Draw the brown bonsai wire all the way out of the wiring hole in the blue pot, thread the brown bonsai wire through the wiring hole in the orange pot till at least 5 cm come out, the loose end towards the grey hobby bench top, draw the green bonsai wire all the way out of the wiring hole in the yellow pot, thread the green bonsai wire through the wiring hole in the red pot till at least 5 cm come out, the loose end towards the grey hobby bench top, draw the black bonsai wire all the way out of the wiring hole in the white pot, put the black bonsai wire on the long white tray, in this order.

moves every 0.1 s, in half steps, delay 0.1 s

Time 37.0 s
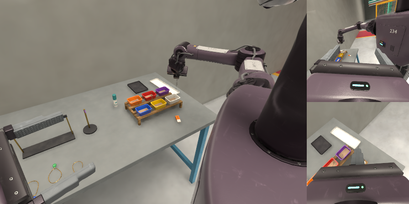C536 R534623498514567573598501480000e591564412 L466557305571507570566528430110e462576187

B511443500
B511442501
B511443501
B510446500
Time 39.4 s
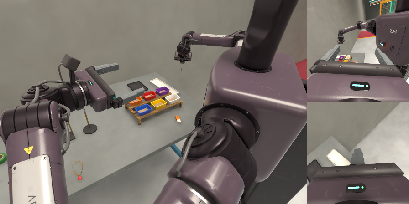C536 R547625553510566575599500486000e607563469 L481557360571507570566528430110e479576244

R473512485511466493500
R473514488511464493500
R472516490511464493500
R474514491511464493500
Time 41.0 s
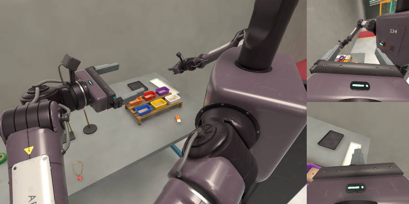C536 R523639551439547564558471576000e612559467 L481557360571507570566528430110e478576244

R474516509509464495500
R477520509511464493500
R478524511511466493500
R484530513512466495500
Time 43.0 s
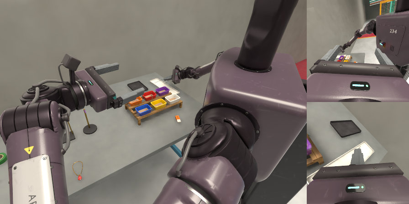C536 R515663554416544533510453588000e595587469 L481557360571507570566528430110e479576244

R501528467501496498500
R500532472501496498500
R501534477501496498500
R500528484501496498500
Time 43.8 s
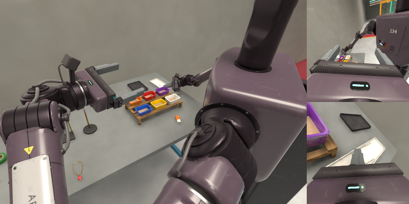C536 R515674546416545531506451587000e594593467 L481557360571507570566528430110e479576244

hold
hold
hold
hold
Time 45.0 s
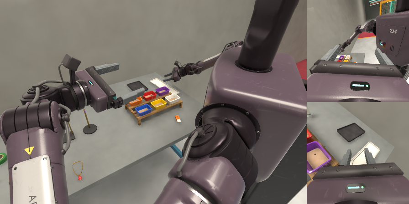C536 R514654547419551530518473594047e603576470 L481557360571507570566528430110e479576244

R474452507482510500540
R483466504489508501531
R493482499493504502500
hold
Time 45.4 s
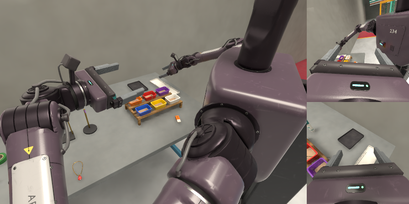C536 R509645549421554529525485596100e603572470 L481557360571507570566528430110e478576244

hold
R500498497
hold
hold
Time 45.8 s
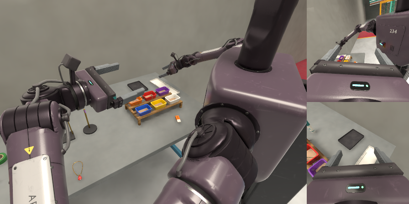C536 R509645549421554529525486596100e603572470 L481557360571507570566528430110e479576244

hold
hold
hold
hold
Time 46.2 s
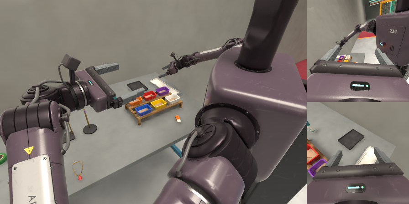C536 R508645549421554529525486596100e603572470 L481557360571507570566528430110e479576244

done
